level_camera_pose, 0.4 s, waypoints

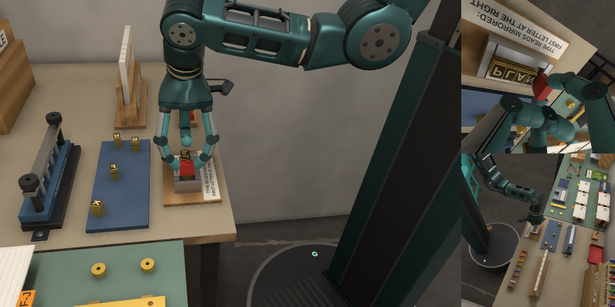R -55 418 504, 4 93 -36, 15 -37 -92, 32, tips 0 29 106, 19 11 154, -19 11 154. Base. Camera 487, 4 62 78, 100 -6 0
R486604376504593464515463408032t500500500i500500500m500500500 B500500500

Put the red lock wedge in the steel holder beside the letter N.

R486608376503593463515463408017t500500499i488493495m511494495
